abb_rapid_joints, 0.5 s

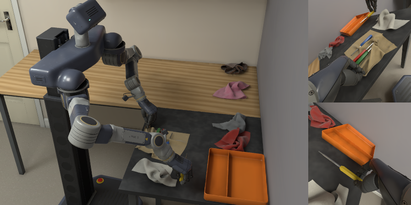R joints 52 95 -118 94 60 -33 58, 551 -230 62, 0 6 -100, 99 12 0, 11, tips 19 33 125, 22 59 127, 6 59 127, -13 48 121, -27 51 110. L joints 88 64 -143 139 2 -58 64, 280 141 27, -2 -8 -100, -96 28 0, 0, tips 17 -53 121, 26 -54 127, 4 -43 123, -13 -47 122, -27 -49 109. Torso joints 536. Base. Camera 761 -1295 1129, -25 81 -54, 96 29 -1
T_ROB_R: MoveAbsJ [52.0,94.8,-117.7,94.3,60.0,-32.8,58.1], vmax, fine, tool0;
T_ROB_R: g_MoveTo 10.9;
T_ROB_R: Set_thumb [19.2,33.4,124.9];
T_ROB_R: Set_index [22.1,59.3,126.9];
T_ROB_R: Set_middle [5.7,59.3,127.1];
T_ROB_R: Set_ring [-12.9,48.4,121.1];
T_ROB_R: Set_little [-27.3,50.8,109.5];
T_ROB_L: MoveAbsJ [87.9,63.8,-142.7,138.8,2.5,-58.1,64.4], vmax, fine, tool0;
T_ROB_L: g_MoveTo 0.0;
T_ROB_L: Set_thumb [16.6,-52.5,121.2];
T_ROB_L: Set_index [26.2,-54.4,126.9];
T_ROB_L: Set_middle [4.4,-42.8,122.9];
T_ROB_L: Set_ring [-12.8,-46.6,121.8];
T_ROB_L: Set_little [-27.1,-48.8,109.3];
Set_torso [535.7];
Set_base [0.0,0.0,0.0];

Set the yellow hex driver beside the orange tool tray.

T_ROB_R: MoveAbsJ [49.2,91.4,-119.0,87.7,59.2,-31.6,59.0], vmax, fine, tool0;
T_ROB_R: g_MoveTo 0.2;
T_ROB_R: Set_thumb [21.2,77.1,101.0];
T_ROB_R: Set_index [19.1,30.7,113.3];
T_ROB_R: Set_middle [5.1,42.9,119.4];
T_ROB_R: Set_ring [-12.9,48.9,121.6];
T_ROB_R: Set_little [-27.2,51.3,109.5];
T_ROB_L: MoveAbsJ [88.1,63.6,-143.2,138.4,2.0,-57.8,64.5], vmax, fine, tool0;
T_ROB_L: Set_thumb [17.0,-64.2,115.7];
T_ROB_L: Set_index [19.6,-35.7,119.2];
T_ROB_L: Set_middle [5.0,-41.4,122.6];
T_ROB_L: Set_ring [-12.8,-46.5,121.8];
Set_torso [538.2];
